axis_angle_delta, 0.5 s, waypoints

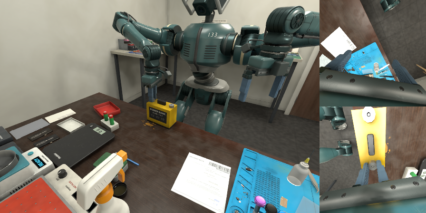R 420 -87 115, 0 -1 -100, 99 16 0, 21. L 401 323 231, 0 -1 -100, -76 65 -1, 110. Base. Camera 950 316 436, -72 -49 -48, -57 82 0

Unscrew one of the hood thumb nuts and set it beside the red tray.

right position: -0.1 0.0 0.0; rotation: 0.00 0.01 1.00 58.5; gripper: 1.0
left position: 0.0 0.0 0.0
base: 0.0 0.0 0.0
